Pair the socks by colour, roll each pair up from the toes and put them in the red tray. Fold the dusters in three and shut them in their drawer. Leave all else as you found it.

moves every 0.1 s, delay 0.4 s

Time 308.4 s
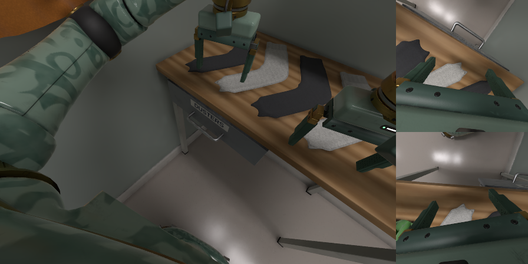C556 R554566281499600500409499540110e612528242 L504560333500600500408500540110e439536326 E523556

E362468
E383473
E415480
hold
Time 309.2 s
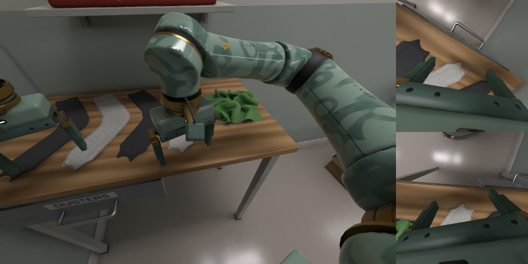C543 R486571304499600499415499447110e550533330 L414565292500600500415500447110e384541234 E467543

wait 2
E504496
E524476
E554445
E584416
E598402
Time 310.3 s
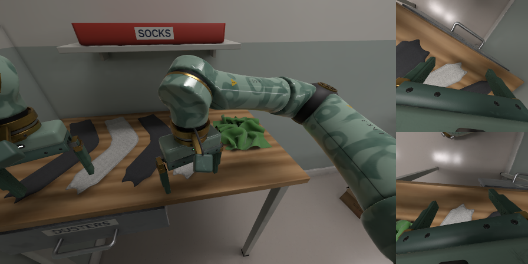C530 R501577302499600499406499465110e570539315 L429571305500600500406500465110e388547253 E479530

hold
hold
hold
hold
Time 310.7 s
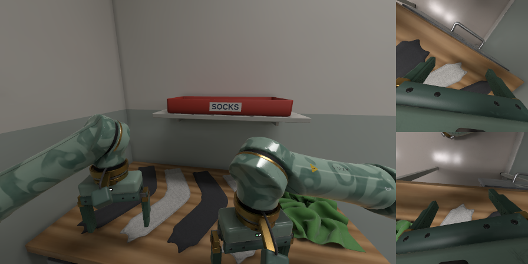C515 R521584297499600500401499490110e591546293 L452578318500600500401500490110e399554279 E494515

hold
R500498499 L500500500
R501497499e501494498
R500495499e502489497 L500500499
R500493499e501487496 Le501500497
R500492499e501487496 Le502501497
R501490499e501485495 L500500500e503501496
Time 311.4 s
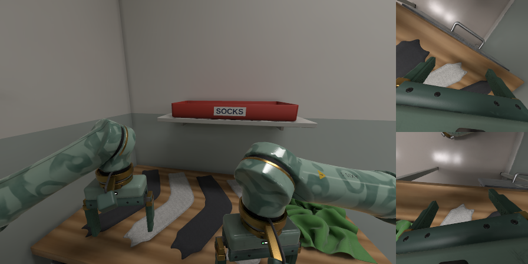C514 R522584297499600500400499490110e591545292 L452579319500600500400500490110e399554280 E494514

R500489499e501484494 Le503501495
R500487499501500500500e500482494 L500500499e503500494
R500486499e500481493 Le504500494
R500484500e500479493 Le505500493
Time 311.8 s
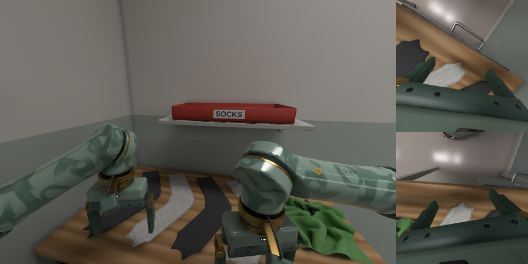C514 R522584299499600500400499490110e592543292 L452582321500600500400500490110e400558280 E494514

R500483500e500478492 Le506500492
R500482499e500477492 Le507500492
R500481499e500476492 Le508500491
R500480499e499475491 Le509500490
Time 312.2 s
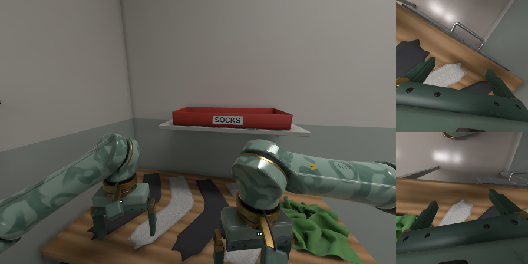C514 R521584302499600500400499490110e591541292 L452588324500600500400500490110e401563281 E494514

R500479499e499475491 Le510500489
R501478499e499474491 Le511500489
R501478499e499473491 Le511500488
R500477500e499473492 Le512500488
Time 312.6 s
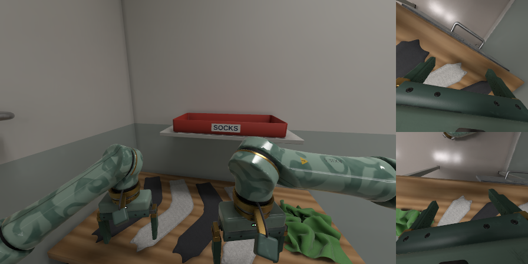C514 R521584307499600500400499490110e591539293 L451597328500600500400500490110e404572282 E494514

R500476500e498473492 Le513500488
R500476499e498474492 Le514500488
R500476499e498474492 Le516499488
R500477500e498474493 Le517499487
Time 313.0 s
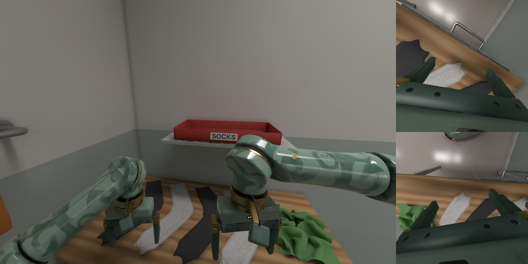C514 R520584311499600500400499490110e590537294 L451606333500600500400500490110e409580282 E494514

R500479500e498476493 L501499500501500500500e520499487
R500479499e498476493 Le522500486
R500479499e498476493 Le525499486
R500479499e498476494 L500499499e528498485
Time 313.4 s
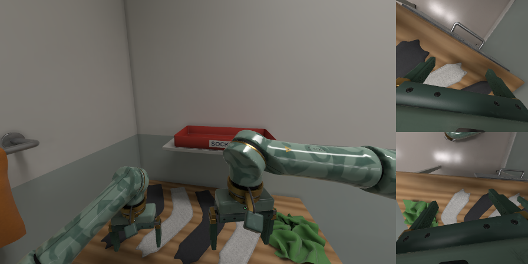C514 R520583316499600500400499490110e589535295 L450615337500600500400500490110e415589281 E494514

R500478500e498475494 Le530496485
R500479500e498476494 Le524491487
R500479500e498476494 L500500499e514486489
R500479499e498476494 Le505482491
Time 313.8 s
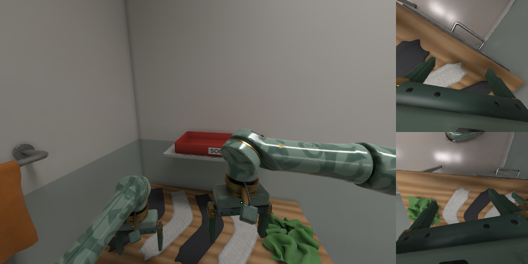C514 R520584320499600500400499490110e588534296 L450624342500600500400500490110e425597279 E494514

R500479499e498476495 L500499500e499479493
R500481500e498477495 Le498478494
R501482500e498478496 Le498478494
R501483499e498479496 Le498479495
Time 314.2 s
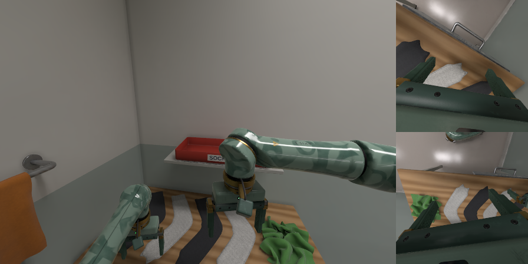C514 R519584323499600500400499490110e586533297 L450634345500600500400500490110e431601278 E494514

R500485499e498481497 L500498499e499482496
R500486500e497484497 Le500485497
R500487500e498486498 Le500487497
R500488500500500500500e498487498 L500499500e500489498
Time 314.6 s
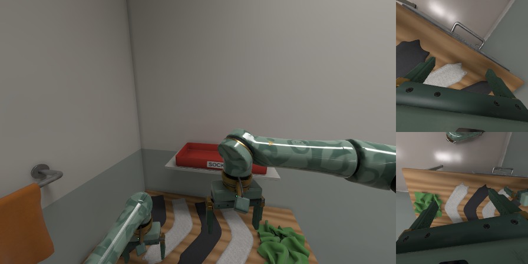C514 R519586327499600500400499490110e585532298 L449643348500600500400500490110e430601279 E494514

R500490499e498488498 Le500490499
R500492499e497490499
R500493500e498492499 L500498500
R500495500e499494499
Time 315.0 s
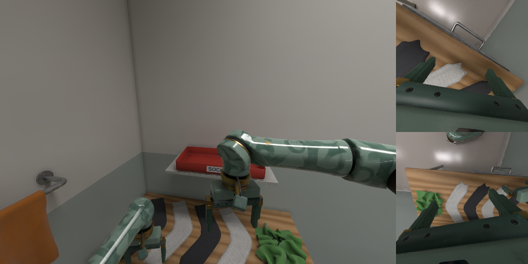C514 R519586328499600500400499490110e585532299 L449648350500600500400500490110e430600280 E494514

R500497500500500500500
R500498499
hold
hold
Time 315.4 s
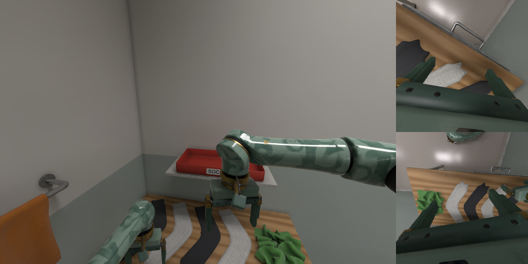C514 R519586329499600500400499490110e584531299 L449651351500600500400500490110e430600280 E494514

hold
L499499499
L498499497 B501499499
L496499495500499500500 B503499496
L493499493 B505498494
L490500491500498500500 B507497492
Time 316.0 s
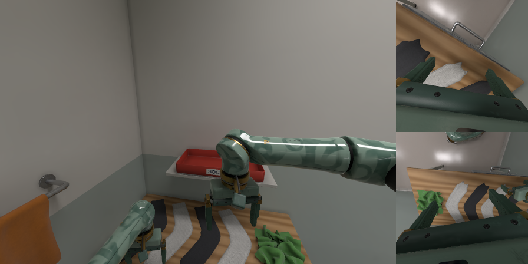C514 R519586329499600500400499490110e584531299 L449651350500600500400500490110e430600280 E494514

L487500488500498500500 B508496490
L486499485500497500500 B510496488
L484500483500497500500 B511495487
L483500481499497500500 B512494485
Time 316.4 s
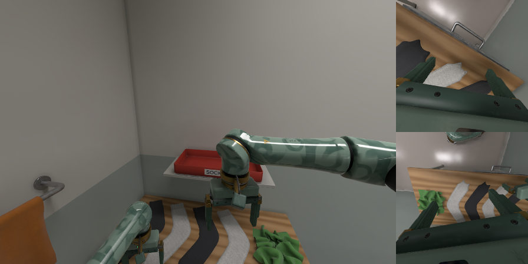C514 R519586329499600500400499490110e584531299 L446651348500600501401500489110e428603278 E494514

L481500480499497500500 B513494484
L481500479500497500500 B514493483
L480500477500497500500 B515493482
L480500476499497500500 B515493482
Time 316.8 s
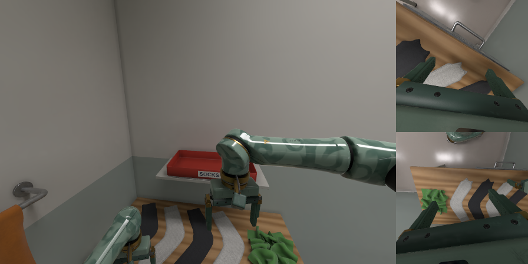C514 R519586329499600500400499490110e584531299 L440651341500600501401500485110e422609271 E494514

L480500477499496500500 B515493482
L481500477499496500500 B515493482
L483499477499497500500 B514494482
L483500477499497500500 B514494483
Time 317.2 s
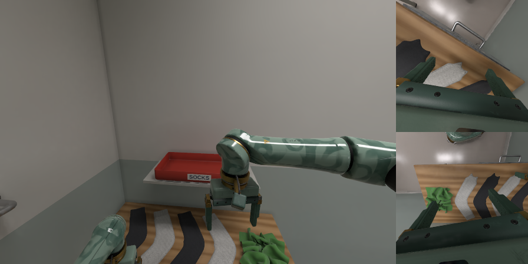C514 R519586329499600500400499490110e584531299 L431651332500600501402500480110e416614262 E494514

L484500479500497500500 B513494485
L486500481500497500500 B511494486
L488500483499497500500 B510495487
L490499485499498500500 B509496489
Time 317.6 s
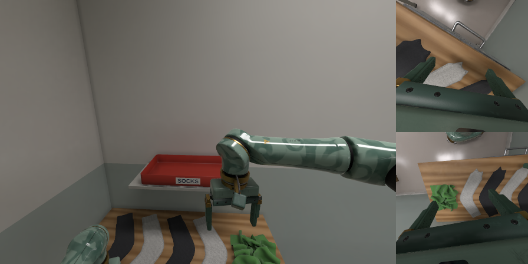C514 R519586329499600500400499490110e584531299 L423650322500600501403500475110e409617254 E494514

L492500488e495501490 B507497492
L493500491500499500500 B506498494
L496500494 B504498496
L498500497
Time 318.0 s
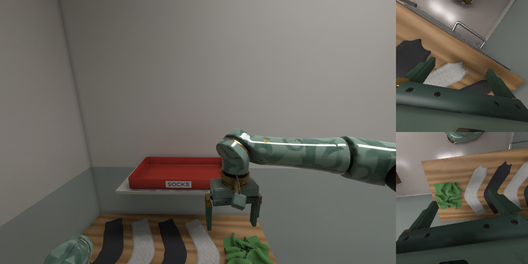C514 R519586329499600500400499490110e584531299 L418650315500600501404500472110e404618247 E494514

hold
hold
hold
hold
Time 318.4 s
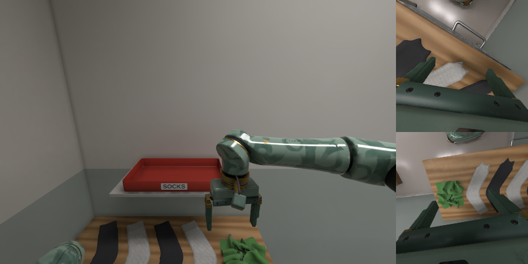C514 R519586329499600500400499490110e584531299 L416651313500600501404500471110e403619244 E494514

hold
hold
hold
L499500498
L496500495500499500500 B502499497
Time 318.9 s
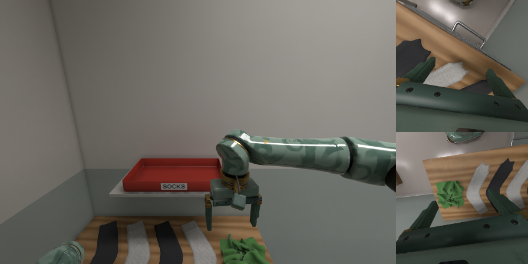C514 R519586329499600500400499490110e584531299 L416651313500600501404500471110e403619245 E494514

L493499490 B505497493
L490499486500498500500 B508496489
L487500482500497500500 B510494486
L484500478500496500500 B511493484
L484500476500496500500e489500476 B512493483
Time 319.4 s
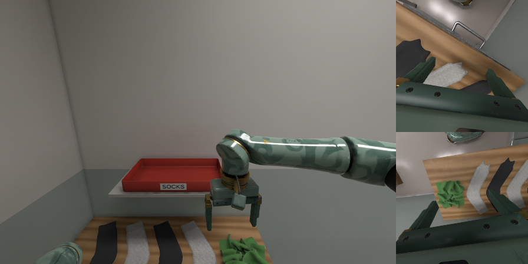C514 R519586329499600500400499490110e584531300 L415651311500600501405500470110e401619243 E494514

L484500476499497500500e490499476 B512493482
L484500477499497500500e490498477 B512493483
L487499480500497500500e491498479 B511494485
L489500483500497500500e494498483 B509495487
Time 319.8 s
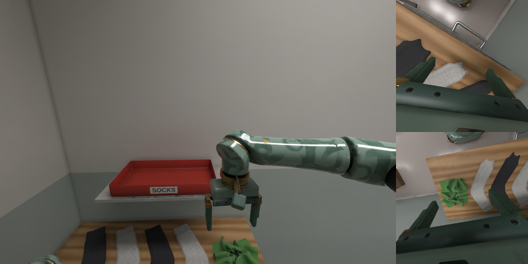C514 R519586329499600500400499490110e584531299 L408651302500600501406500465110e396619233 E494514

L492500487e496498488 B506496490
L496500492 B504498495
hold
hold
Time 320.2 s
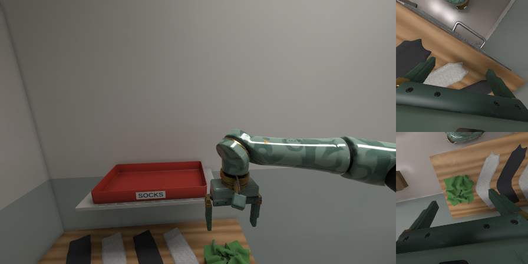C514 R519586329499600500400499490110e584531299 L403651293500600501408500461110e392618224 E494514

hold
hold
hold
hold
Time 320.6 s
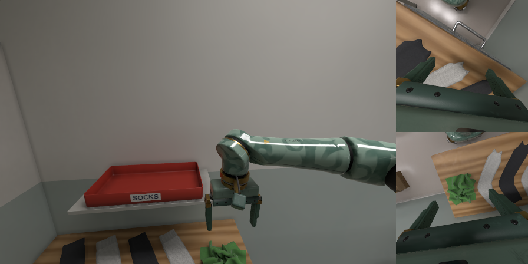C514 R519586329499600500400499490110e584531299 L402651292500600501408500461110e392618222 E494514

hold
E504508
E514531
E528564
E541596
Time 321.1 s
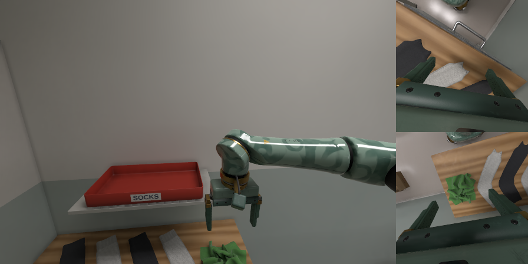C514 R519586329499600500400499490110e584531299 L402651292500600501408500461110e392618222 E494514

E550616
E550617
E543599
E528566
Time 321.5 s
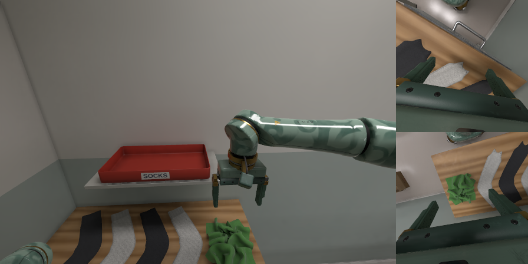C526 R528581327499600500400499500110e591525291 L408645301500600501405500470110e392612233 E499526

hold
hold
hold
hold
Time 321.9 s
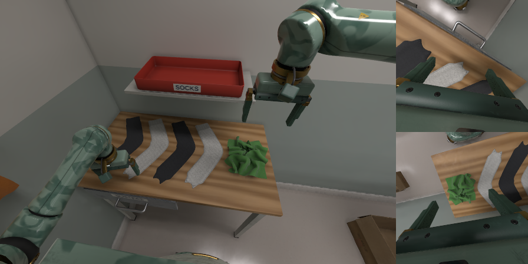C551 R548570323499600500402499519110e602515275 L425635320500600501401500489110e396602257 E510552

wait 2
R501500499 L500500500500502500500
R503500498 L500501501500504500497e496497502
R505499497 L500501502500506500500e494495503
R505499497500500500497 L499501503500508500500e494495503
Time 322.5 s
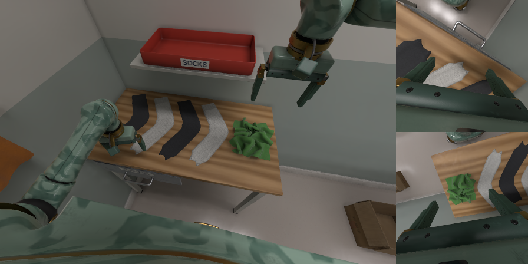C554 R550569323499600500402499521110e603513274 L427634322500600501400500491110e396601259 E511554

R506500497 L500502503500510500500e493494504
R508500496500499500500 L500503503500511500494e492493505
R510499495 L499503505500513500500
R511499495500499500495 L500503505500515500496
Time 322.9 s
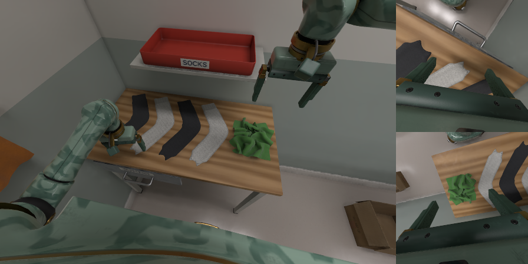C554 R551569322499600500402499521108e604514273 L427634323500600501400500497107e395599261 E511554

R512500494 L500503506501516500500
R512500494 L500504506501517500496
R512499494 L499504506500518500500
R512499494500499500495 L499504506500518500496e506503503
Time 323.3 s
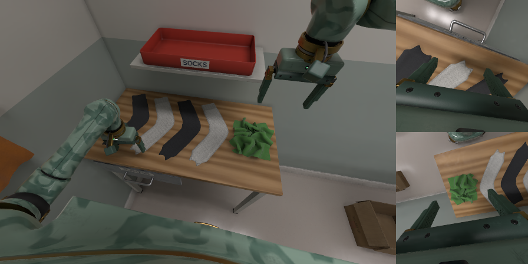C554 R554569320499600501402499520102e607514270 L426636325500600500401500515097e393597263 E511554

R512500494 L500504506500517500500e507504503
R512500494 L500503506500517500496e505503503
R513499494499499500500 L499504506500518500500
R513499494499499500495 L499504506501518500496
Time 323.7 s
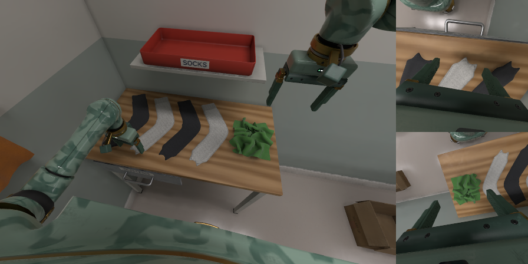C554 R560569318499600501402499520097e611514266 L426637328500600500408500540089e395598264 E511554

R512500494 L500504507501518500500
R512500494 L500503507500518500497
R513499494500499499500 L500504506500518500500
R513499494500499500496 L499504506500517500496e505502503
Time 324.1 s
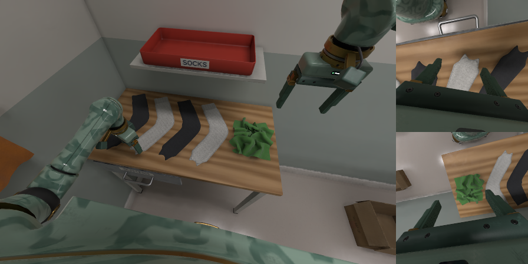C554 R565569315498600500402498518092e614514262 L426639330500600500422500562081e397599265 E511554

R512499493500499500500 L499504506500517500500
R512500493500499500497 L500504506501518500496
R512500494 L499504506501518500500
R513500494 L499504506500518500496
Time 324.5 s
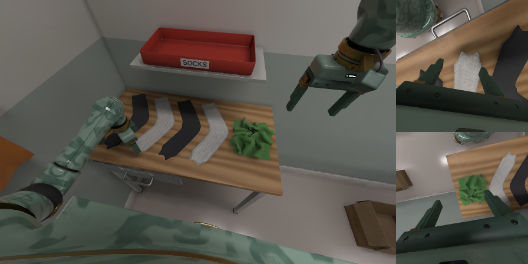C554 R570569313499600500401499517088e617514258 L426641333500600500441500581074e398599267 E511554

R513499494 L499504507500518500500
R513499494500499500495 L500504507501517500496
R512500494 L500504506501517500500
R512500494 L499503506500518500496
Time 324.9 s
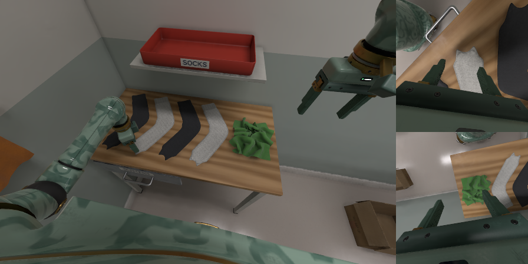C554 R575569310498600500401498516085e620515253 L426643336501600500464500593066e399599269 E511554

R512499494 L499503506500518500500e504500505
R512499494500499499495 L499504506500518500496
R513500494 L500504506501517500500
R513500494500499500500 L500504506501517500496
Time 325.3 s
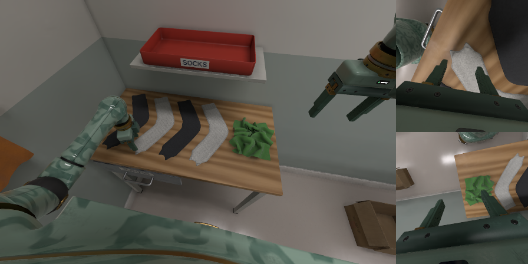C554 R580569308498600501401498515080e623516249 L426645339501600500489500599058e399598272 E511554

R511499494 L499504506500517500500
R510499494499499500497 L499503506500516500500
R510500495e502496492 L500503505501514500500
R509500496e501491491 L500503504501512500496
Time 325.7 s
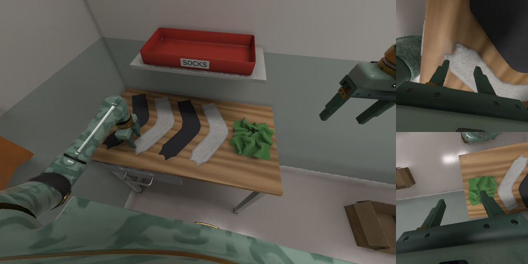C554 R586569305499600501401499514075e625517244 L426647342501600500515500599050e401598274 E511554

R508499496e499487492 L500502503500510500500
R507499496e498485492 L499501503500508500500
R505499497e497485494 L499501502500506500500
R504499498500500499497e498490496 L500501502500505500500
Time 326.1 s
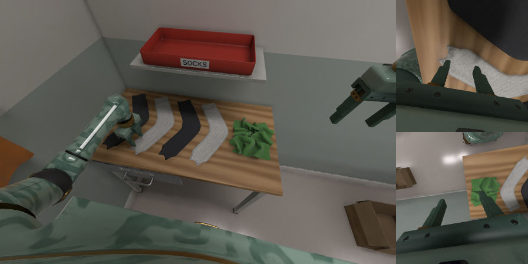C554 R590569303499600500401499513072e626515240 L425648344500600500537500593046e401597276 E511554

Re499495498 L500500501
R501500499500500500500
hold
hold
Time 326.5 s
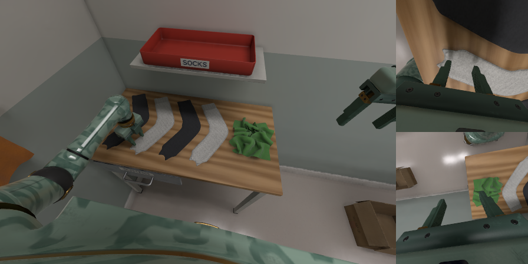C554 R592569302499600500401499513072e625510238 L425649345500600500547500588046e401596277 E511554

hold
R500499500
hold
hold
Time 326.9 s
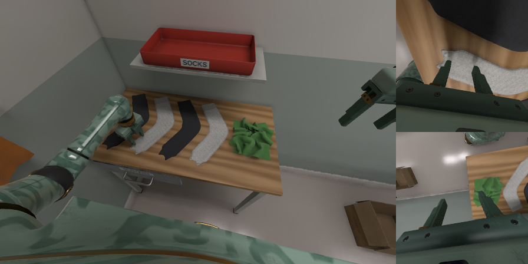C554 R593569302499600500401499513069e625510237 L425649345500600500549500587046e401596277 E511554

hold
L500501499
L501503498501501501500
L502504496
L502504496
L501504497
L501505497
L501505497
L501505497
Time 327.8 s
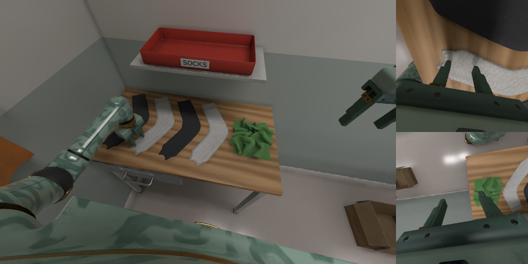C554 R593569302499600500401499513069e625509238 L426650344499600500549500587046e401597276 E511554

L501505498
L501505499
L500505500
L500505500
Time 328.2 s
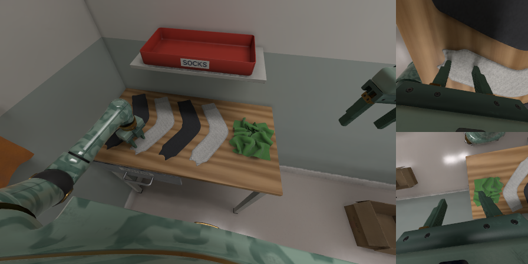C554 R593569302499600500401499513069e625509238 L426653343499600500549500587046e402598275 E511554

L500505500
L500504500500500500497
L500500500
hold
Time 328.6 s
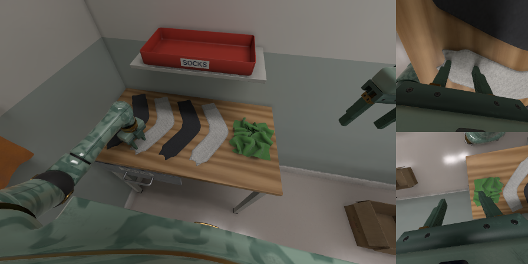C554 R593569302499600500401499513069e625509238 L426655343499600500549500587046e402598274 E511554

hold
L500500499
hold
hold
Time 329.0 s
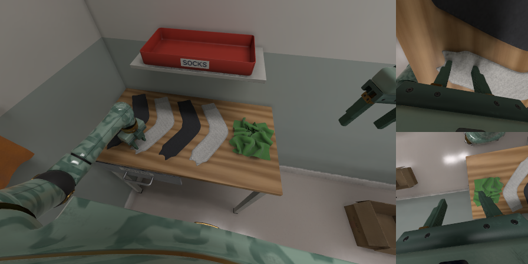C554 R593569302499600500401499513069e625510238 L426656343499600500549500587043e402598275 E511554

hold
hold
L500501500
L500502500
L500502499500500500496
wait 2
L500501499500500500497
hold
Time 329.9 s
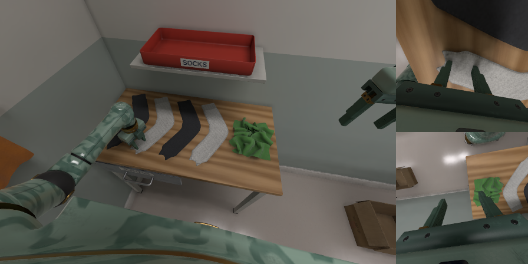C554 R593569302499600500401499513069e625510238 L426656343499600501549500587043e402598275 E511554

L500502500
L500502500500500500497
hold
L500502499499500500497
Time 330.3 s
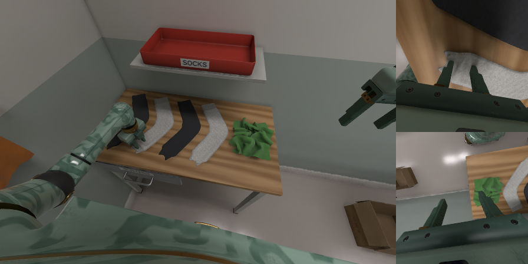C554 R593569302499600500401499513069e625510238 L426656343500600501549499587036e402598274 E511554

hold
L500502499500500500497
hold
L499502499500500500496
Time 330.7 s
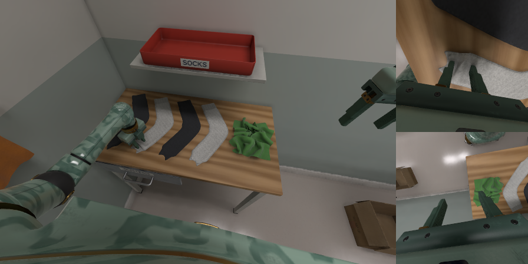C554 R593569302499600500401499513069e625510238 L426656343500600501549499587031e402598275 E511554

hold
L499502499499500500497
hold
L500502500500500500496
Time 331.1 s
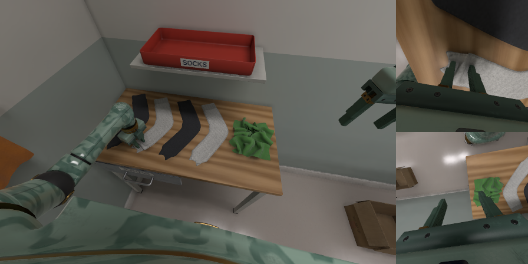C554 R593569302499600500401499513069e625510238 L426656343500600501549499587025e402598274 E511554

hold
L500501499500500500496
hold
L499502499500500500497
